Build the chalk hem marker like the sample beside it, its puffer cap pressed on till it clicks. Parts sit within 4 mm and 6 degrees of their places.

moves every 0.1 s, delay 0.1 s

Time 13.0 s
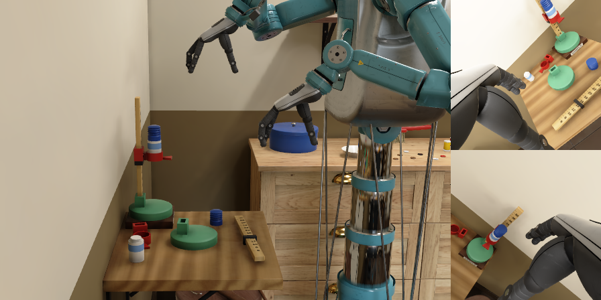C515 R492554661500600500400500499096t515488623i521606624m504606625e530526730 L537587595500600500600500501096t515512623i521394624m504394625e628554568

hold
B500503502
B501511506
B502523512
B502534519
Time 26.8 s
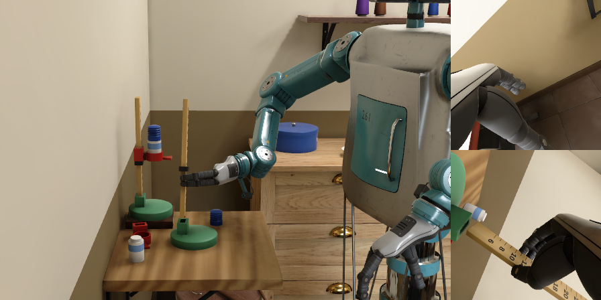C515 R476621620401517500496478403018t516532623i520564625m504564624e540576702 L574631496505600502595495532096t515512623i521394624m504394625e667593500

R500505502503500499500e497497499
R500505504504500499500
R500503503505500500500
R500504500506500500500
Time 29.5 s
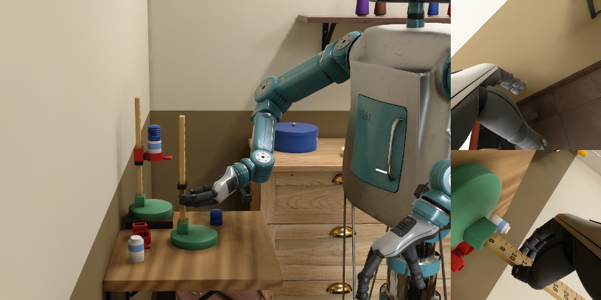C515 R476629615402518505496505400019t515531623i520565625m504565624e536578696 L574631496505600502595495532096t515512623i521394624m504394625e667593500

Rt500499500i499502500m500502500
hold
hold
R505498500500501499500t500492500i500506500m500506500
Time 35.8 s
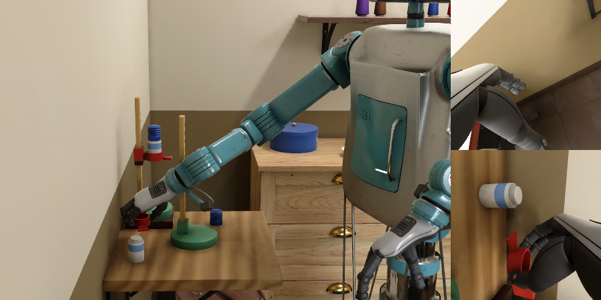C515 R450638608468575558412499452037t515523624i522574625m504575625e525589652 L574631496505600502595495532096t515512623i521394624m504394625e667593500

R510458475500486499500
R517456476500484499500
R523455482500483500500t504535487e492487519
R526453489499482500500
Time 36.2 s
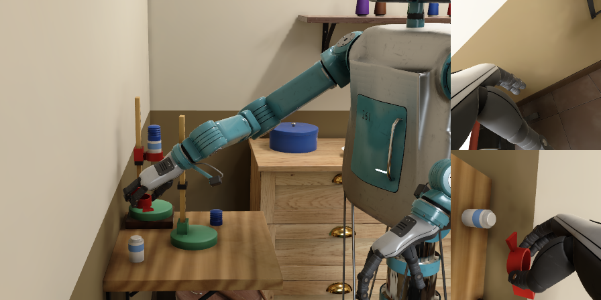C515 R454620598457575550425500434037t515523624i522574625m504575625e522584657 L574631496505600502595495532096t515512623i521394624m504394625e667593500

R527454495499482499500
R527453499500481499500
R528454503500481499500t504534488i498475493m501488497
R527454507500481499500
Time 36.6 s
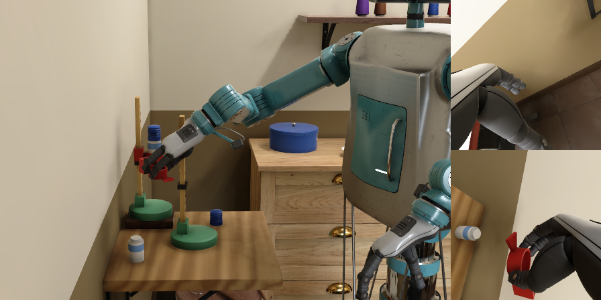C515 R466601595445575535446500416037t515523624i522574625m504575625e520578668 L574631496505600502595495532096t515512623i521394624m504394625e667593500

R525454510500481499500
R524453512499482499500
R523453514499482499500e501472529
R522452516499481499500
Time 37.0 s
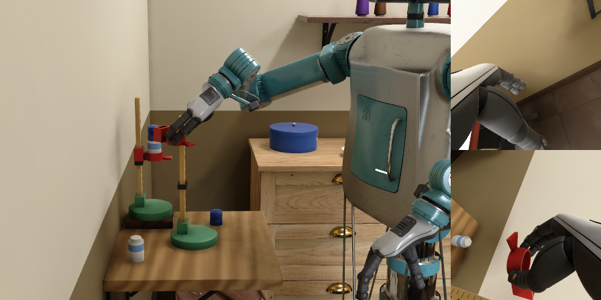C515 R476581598438576518471499404037t515523624i521574625m504575625e520568680 L574631496505600502595495532096t515512623i521394624m504394625e667593500

R521452519500481499500
R519454521500482498500
R514461523499485498500
R510470523499488499500
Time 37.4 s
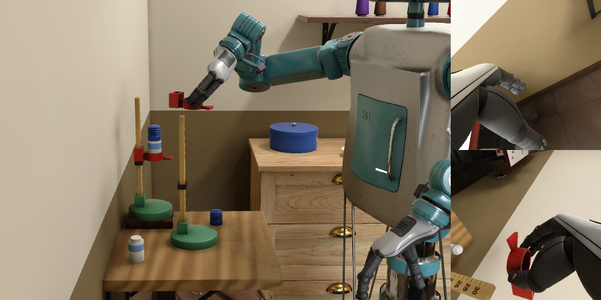C515 R484564605436577503495500400037t515523624i521574625m504575625e522559689 L574631496505600502595495532096t515512623i521394624m504394625e667593500

R505489521499491499500
R500508517499492499500
R497525512500492499500
R497533507500493500500
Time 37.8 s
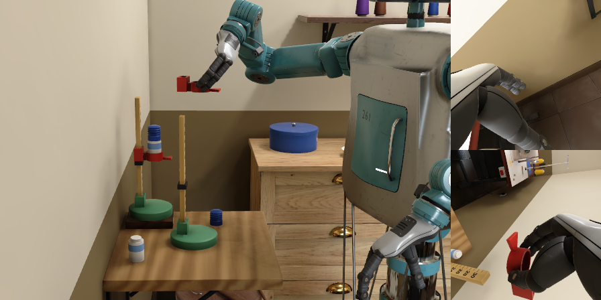C515 R487559613437577491512498401037t515523624i521574625m504575625e531556701 L574631496505600502595495532096t515512623i521394624m504394625e667593500

R498529503500496500500
R500520501
R500511500
hold
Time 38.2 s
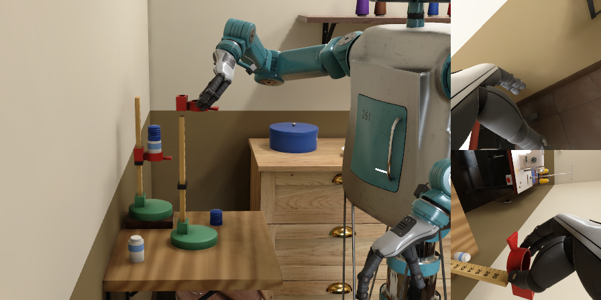C515 R487570614438577488517498401037t515523624i521574625m504575625e535558705 L574631496505600502595495532096t515512623i521394624m504394625e667593500

hold
hold
R500501500500499500500
R499503501501498500500
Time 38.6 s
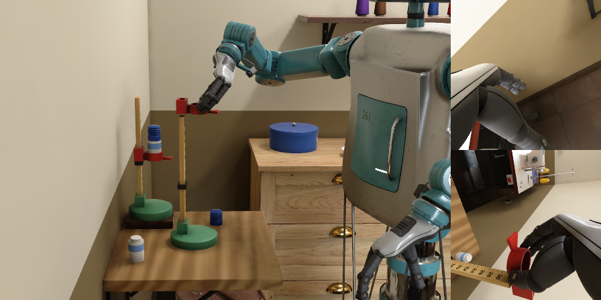C515 R486571614438577488517498401037t515523624i521574625m504575625e535559705 L574631496505600502595495532096t515512623i521394624m504394625e667593500

R499506501501498500500
R500508501
R500507501
R500506500
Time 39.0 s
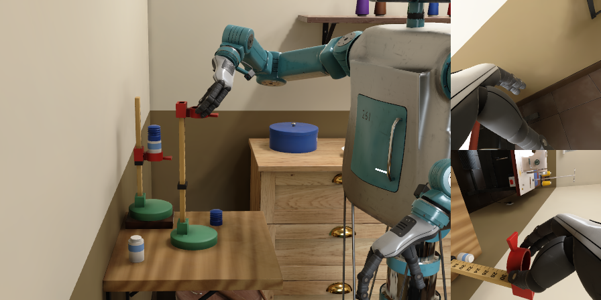C515 R486573615438577487519499402037t515523624i521574625m504575625e535559705 L574631496505600502595495532096t515512623i521394624m504394625e667593500

hold
R500501500
hold
hold
R500507500500500501500
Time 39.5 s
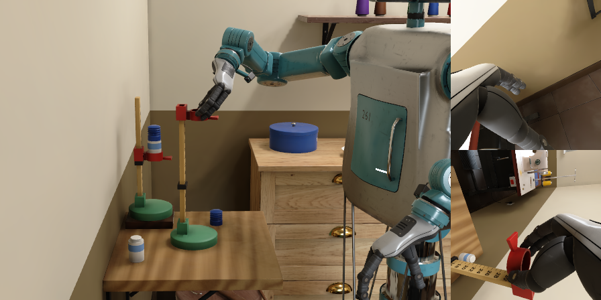C515 R486575615438577487519499402037t515523624i521574625m504575625e536559706 L574631496505600501595495532096t515512623i521394624m504394625e667593500

R500515500
R500522500
R500526500
R500534500
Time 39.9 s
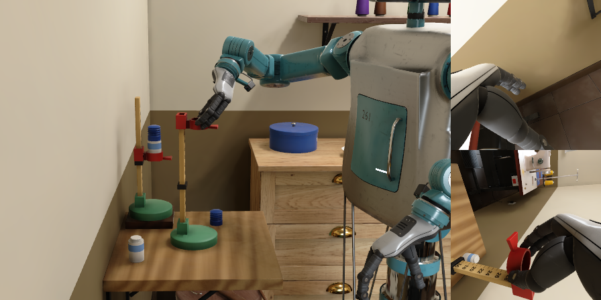C515 R486583615437577487519499402037t515523624i521574625m504575625e538561707 L574631496505600502595495532096t515512623i521394624m504394625e667593500

R500541500
R500544500t503533489i499475493
R501544500
R501540500
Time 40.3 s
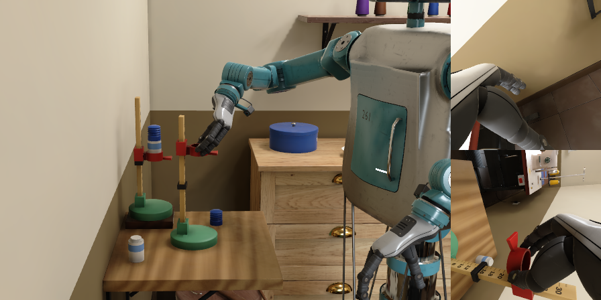C515 R486601615437577487519499402037t515522624i520574625m504575625e542567708 L574631496505600502595495532096t515512623i521394624m504394625e667593500

R500535501
R500525501
R500517500
R500512500
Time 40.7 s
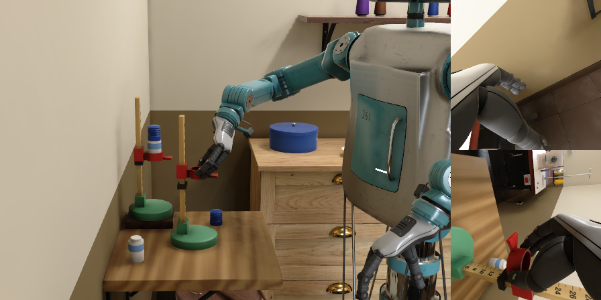C515 R486612615437577487519499402037t515522624i520574625m504575625e543570707 L574631496505600502595495532096t515512623i521394624m504394625e667593500

R500509500
R500505500t503533489i500477494m500489497
hold
hold
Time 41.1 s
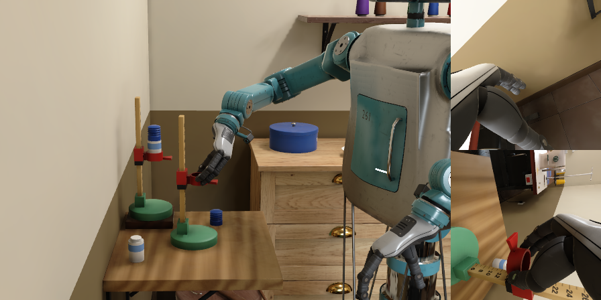C515 R486615615437577487519499402037t515522624i521574625m504575625e544572707 L574631496505600502595495532096t515512623i521394624m504394625e667593500

hold
Rt501517496i499488498m501495499
Rt501500500i499500500m500499500
Rt500499500i500501500m500501500
Rt500499500i500501500m500502500
Rt500499500i500502500m500502500
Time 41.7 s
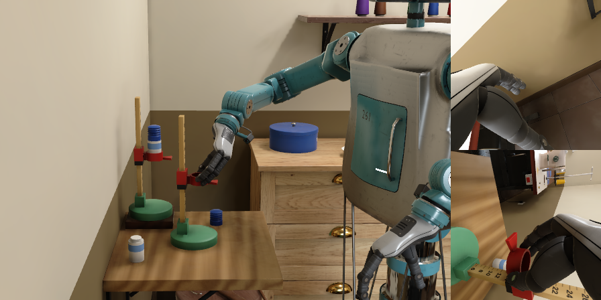C515 R486615615437577487519499402041t515520625i521575626m504576625e544572707 L574631496505600502595495532096t515512623i521394624m504394625e667593500

Rt500498500i500502500m500503500
Rt500493500i500505500m500505500
Rt500495500i500504500m500503500
Rt500497500i500501500m501500500
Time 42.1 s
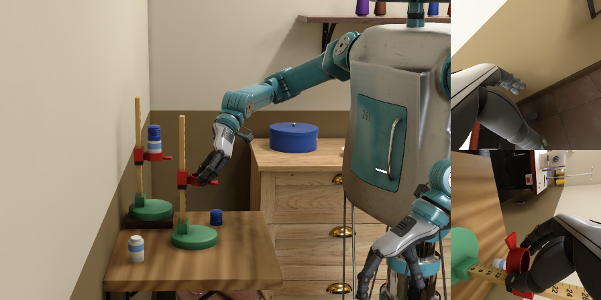C515 R486615615437577487519499402049t515516625i521579626m504581626e544572707 L574631496505600502595495532096t515512623i521394624m504394625e667593500

Ri500498500m500497500
R503497501t500497500i500502500m500502500
R508491503500502499500
R514487510500505497500m500503500
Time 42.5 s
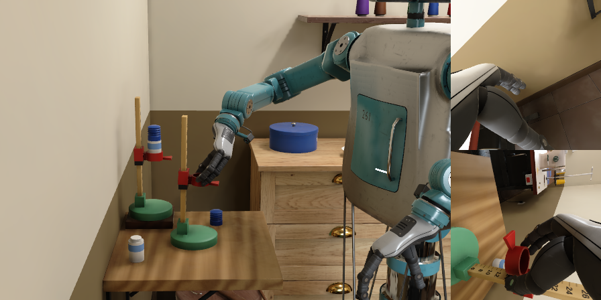C515 R487614615437577487519499402052t515513625i521580626m504581626e544570708 L574631496505600502595495532096t515512623i521394624m504394625e667593500

R520485519500507496500
R521492529500510494500t500503500i500498500m500499500
R519504536499513493500t500510499i500493499m500496499
R513518538499514492500t500502500i500499500m500499500
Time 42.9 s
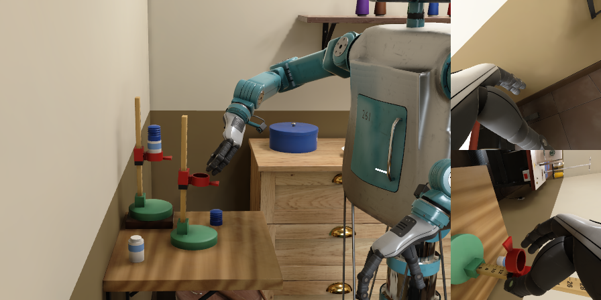C515 R495610625442581495506498400054t515513625i521581626m504582626e551558716 L574631496505600502595495532096t515512623i521394624m504394625e667593500

R508530536500515491500t500510498i500494499m500495499
R503539531500516491500t500497500i500502500m500499500
R499544524500515492500i500501500
R497544517500513493500
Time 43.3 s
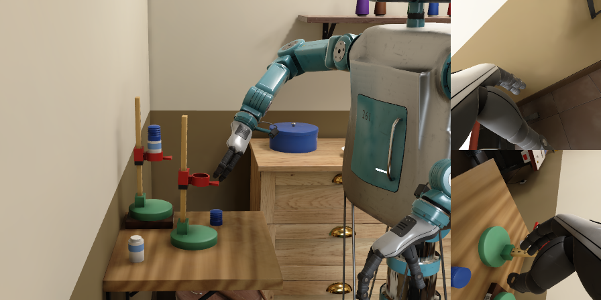C515 R499624640452588506484498401044t515519624i521577625m504578625e555554719 L574631496505600502595495532096t515512623i521394624m504394625e667593500

R496541511500511494500
R497533506500508495500m500501500
R498523502t500499500
R498513501
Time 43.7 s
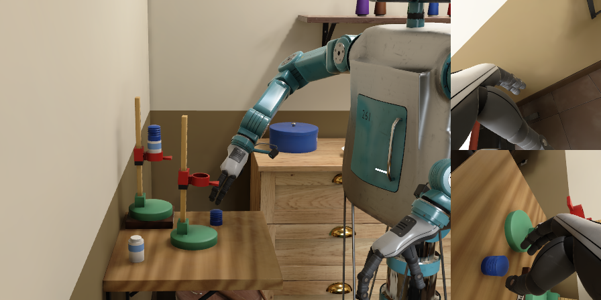C515 R498640644461591512470499405049t515515624i521579625m504579625e556564717 L574631496505600502595495532096t515512623i521394624m504394625e667593500

R499506500500501500500
hold
hold
R500499500
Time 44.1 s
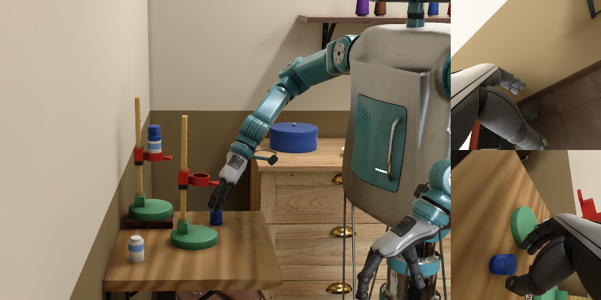C515 R497643644461591512469500405050t515514624i521579625m504579625e556566716 L574631496505600502595495532096t515512623i521394624m504394625e667593500

R500502500
R499508500
R498514500501500500500t500501500
R497516500t501509500i500495500m500498500
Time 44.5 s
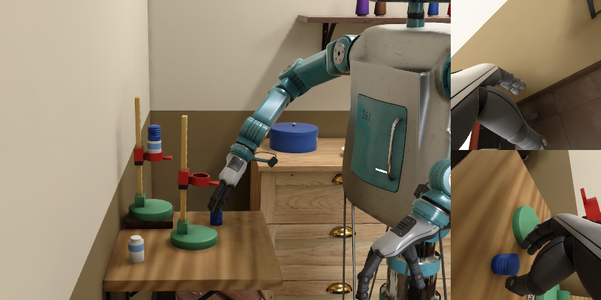C515 R497645644461591512469500405050t515514624i521579625m504580625e556567716 L574631496505600502595495532096t515512623i521394624m504394625e667593500

R498515501t500502500i500498500
R499512501t500506500i500496500m500498500
R499508500t501515497i500490498m500494499
R499504500t500504500i500495500m500496500
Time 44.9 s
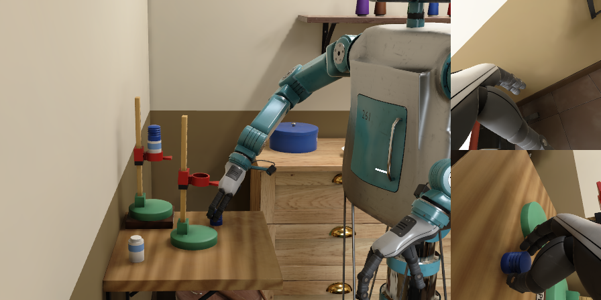C515 R496651645461591513469500405037t516523624i521573625m504577625e556572714 L574631496505600501595495532096t515512623i521394624m504394625e667593500

Rt500506500i500492500m500491500
R500500500500500499500t499495501i500503501m500489501
R500497500m500489500
R500492500500500500500t501509498i500494499m500501499
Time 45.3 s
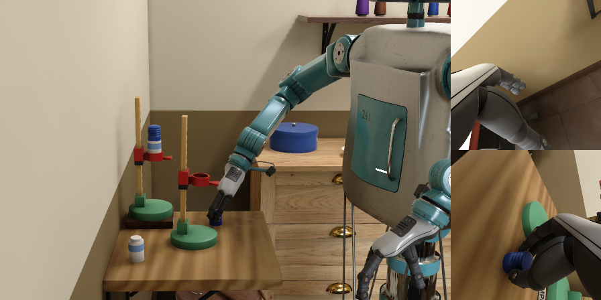C515 R496651644462592513469501405030t515524624i521570625m504568626e556572714 L574631496505600502595495532096t515512623i521394624m504394625e667593500

R500486500t502523494i499486497m500502498
R500481500t502520495i499488497m500503499
R500480500i499490497m500496498
R500484500t501517495i499487496m501493498
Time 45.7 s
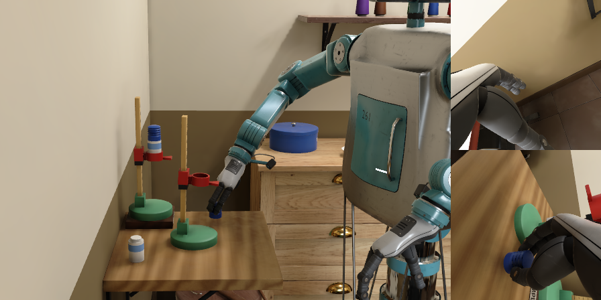C515 R496645644462591513469501405026t516529623i521569625m504571625e555568715 L574631496505600502595495532096t515512623i521394624m504394625e667593500

R500490500t502520493i500484495m501492497
hold
Rt502522493i499483496m500492498
Rt502523492i499483495
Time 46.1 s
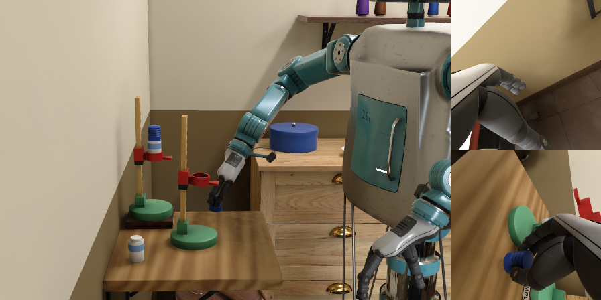C515 R496641644462591513469501405025t516529623i522568625m504570624e555565716 L574631496505600502595495532096t515512623i521394624m504394625e667593500

hold
R502500497500500501500t503525491i499483494m500491497
R506500491501500502500i499482494
R513503480503500504500t503526490
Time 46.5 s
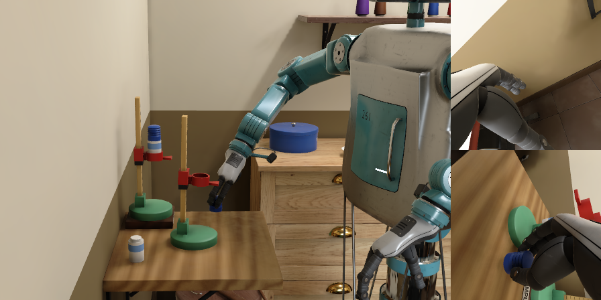C515 R497641644461591513469500405025t515528624i521567625m504569625e555565716 L574631496505600501595495532096t515512623i521394624m504394625e667593500

R520507468504502505500t503527490i499482494m501491497e504538485
R520506456505506506500t503528490i498481494e505553474
R516501448505509506500t503528489i498481493m501490497e504564459
R506494445504513506500t504529489i499480493e501564444
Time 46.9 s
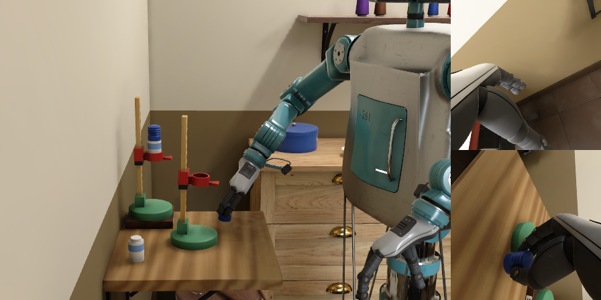C515 R504643626455586523462504408025t515529624i521567625m504569625e557587705 L574631496505600501595495532096t515512623i521394624m504394625e667593500

R495490445503515504500t504530488
R482486448502517503500i499479493
R471484453501519502500t504531487i498479492m500489496
R463483459499519501500t504533486i498478492
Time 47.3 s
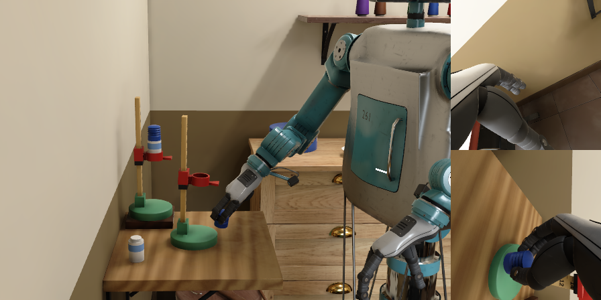C515 R497637605458583537440505420024t515529624i521567625m504569625e552606675 L574631496505600501595495532096t515512623i521394624m504394625e667593500

R458483465498519500500
R453485470497519500500
R450487474496518499500
R447490478493515498500
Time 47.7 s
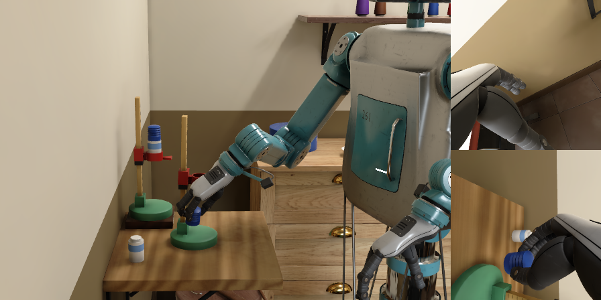C515 R478631592470585544420503440024t515529624i521567625m503569625e542604649 L574631496505600501595495532096t515512623i521394624m504394625e667593500

R445494482491513497500
R446499485490511497500
R450505489489507497500
R461511493490503498500
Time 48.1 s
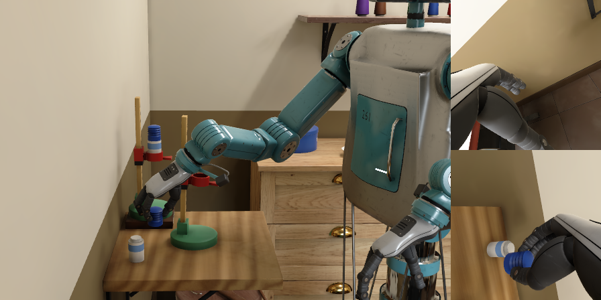C515 R459630585481591538412501453024t515529624i521567625m503569625e534597637 L574631496505600501595495532096t515512623i521394624m504394625e667593500

R476516497494501499500
R489514500
R496507501
hold
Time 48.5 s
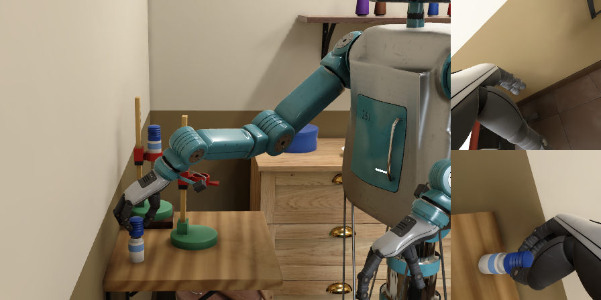C515 R450635584483593532411499455024t515529624i521567625m503569625e530591632 L574631496505600502595495532096t515512623i521394624m504394625e667593500

hold
hold
hold
R499503499498500500500
R499506499
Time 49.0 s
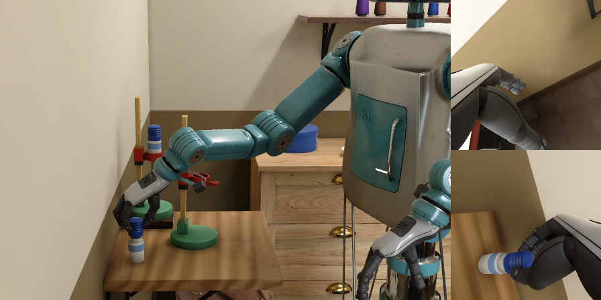C515 R450635584483593531411499454024t515529624i521567625m503569625e530591632 L574631496505600502595495532096t515512623i521394624m504394625e667593500

R500508499
R500509500
R500511500
R500511500499500500500
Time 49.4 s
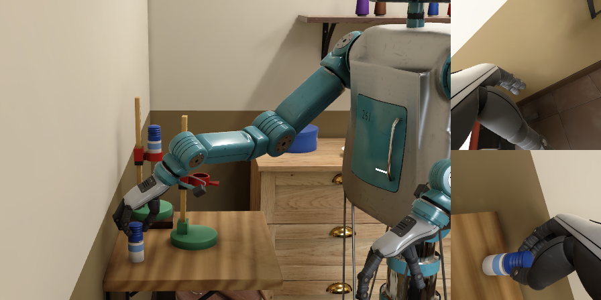C515 R450638583483594530411498454024t515529624i521567625m503569625e531592632 L574631496505600502595495532096t515512623i521394624m504394625e667593500

R501516501
R501521501
R501524502
R501526503
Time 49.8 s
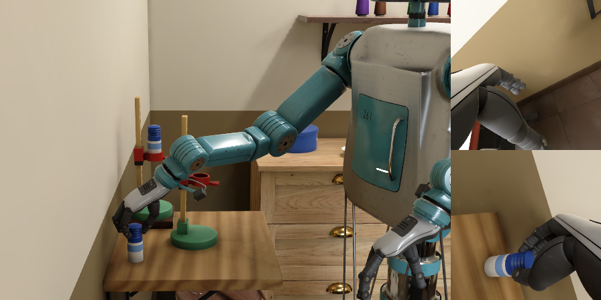C515 R450640583481594529411496454023t512529623i520565624m503569624e531592631 L575631496504600501595495532096t515512623i521394624m504394625e667593500

R501524504
R501522505
R500515505
R500507505
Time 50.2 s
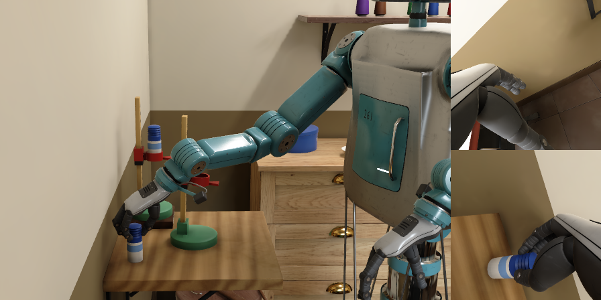C515 R450641582480594528411495454022t509529623i520563624m503569624e532592630 L575631496504600501595495532096t515512623i521394624m504394625e667593500

R500495505501500497500e496499507
R500484504
R500478502t506532487
R501480500
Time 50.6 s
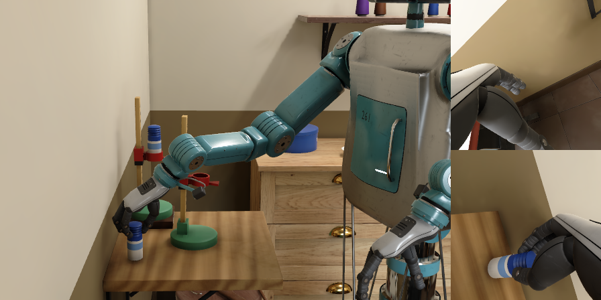C515 R450636583483594529411498454022t513530623i521565624m503570625e530591633 L574631496505600501595495532096t515512623i521394624m504394625e667593500

R500489500
R499496500t504531487i499479492
hold
hold
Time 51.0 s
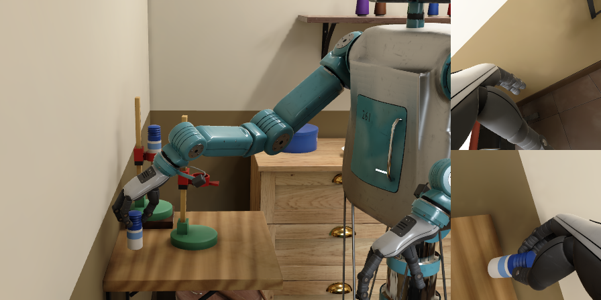C515 R450632584483594529411498454022t512530623i521565625m503570625e529591633 L574631496505600501595495532096t515512623i521394624m504394625e667593500

hold
R504493503501497500500
R508484506502494499500
R516475511502490499500 L500500500
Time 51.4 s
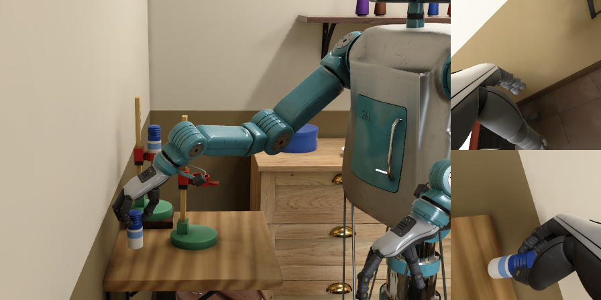C515 R451630584482594530412499452022t512530623i521565625m503570625e529592636 L574631496505600502595495532096t515512623i521394624m504394625e667593500

R524468514502486499500e498505534
R532465515502483499500t504530487m501488495
R537463514501482498500
R541463511499481499500
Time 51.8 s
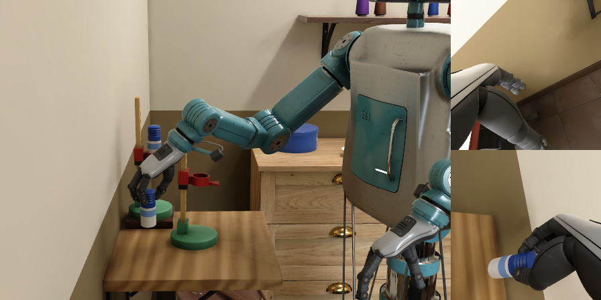C515 R460619589478593528422501437022t512530623i521565625m503570625e529594647 L574631496505600502595495532096t515512623i521394624m504394625e667593500

R542463510498481499500e499497532
R542464513497482499500e498494532
R540463518497483499500
R534467527497483499500
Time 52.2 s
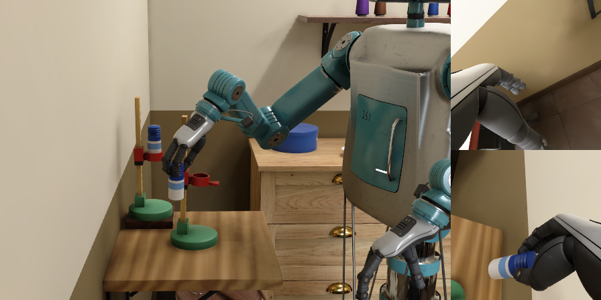C515 R479601594471594517445498416022t511530623i521565624m503570625e530593663 L574631496505600502595495532096t515512623i521394624m504394625e667593500

R527473535498484499500
R517484539499486500500
R509494537499489500500
R502504526500493499500
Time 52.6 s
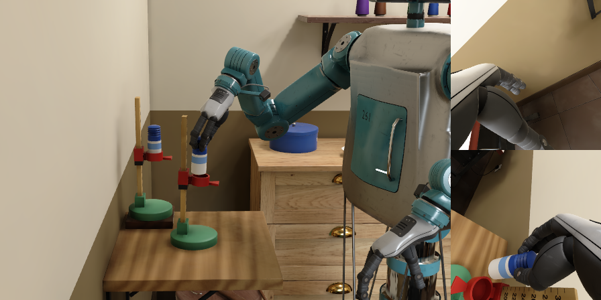C515 R489592608467594508465496406022t510530623i521565624m503570625e535590680 L574631496505600502595495532096t515512623i521394624m504394625e667593500

R498511514
R498509505
hold
hold
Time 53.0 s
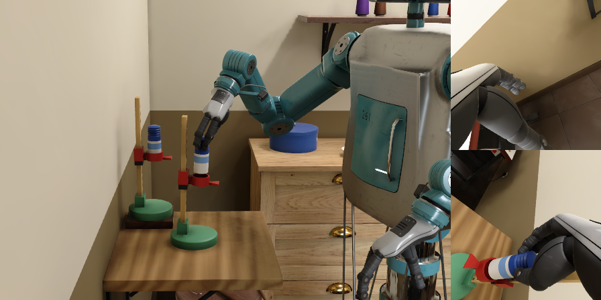C515 R489595614468595507469496405022t510530623i521565624m503570625e537591684 L574631496505600502595495532096t515512623i521394624m504394625e667593500

R499501501499500500500
R499504502497500500500
R500506502497500500500
R500507501
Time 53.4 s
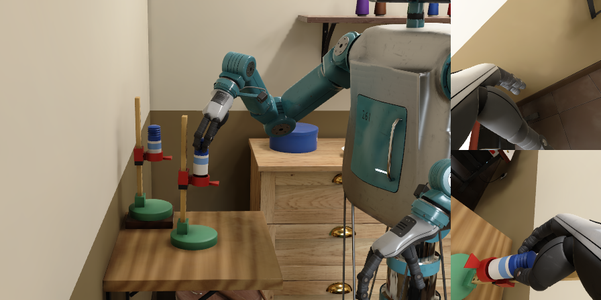C515 R489596614468595504469493405022t510530623i521565624m503570625e540592686 L574631496505600502595495532096t515512623i521394624m504394625e667593500

R499509500
R498511500
R498510500
R499508500
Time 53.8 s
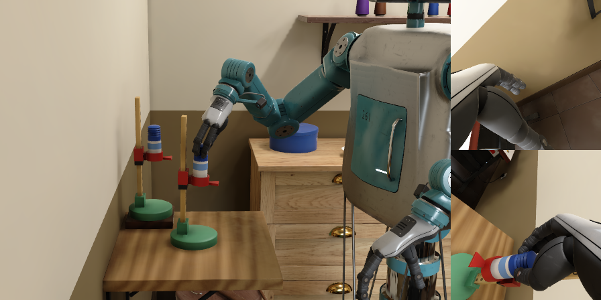C515 R488600614468595504469493405022t510530623i521565624m503570625e541593686 L574631496505600502595495532096t515512623i521394624m504394625e667593500

R500504500499500501500
hold
R500501500500500500500
hold
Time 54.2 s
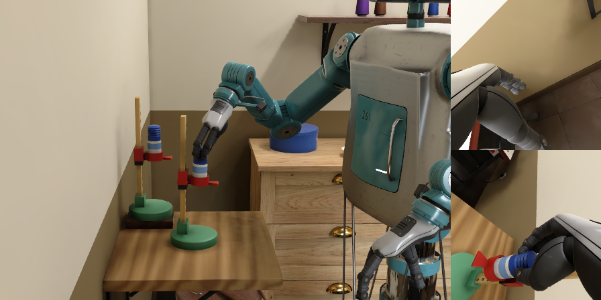C515 R488601614467594503469492405022t510530623i521565624m503570625e543594687 L574631496505600501595495532096t515512623i521394624m504394625e667593500

Rt503523492i500484495m501490497
Rt501508498i500495499m500496499
Rt500499500i500501500m500501500
Rt500499500i499502500m500501500
